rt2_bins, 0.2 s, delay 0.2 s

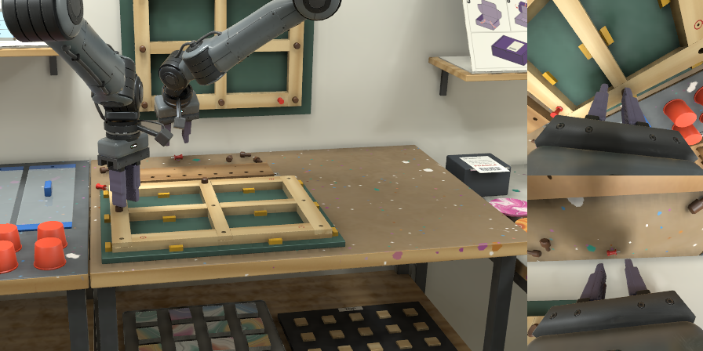R 443 -96 62, 46 -14 -88, 17 98 -7, 36. L 142 134 52, -1 1 -100, -50 86 1, 27. Base. Camera -1243 595 608, 83 -46 -33, -48 -88 2

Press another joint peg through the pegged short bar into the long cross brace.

0 126 128 115 132 134 124 159 128 128 146 128 128 128 183 128 128 128
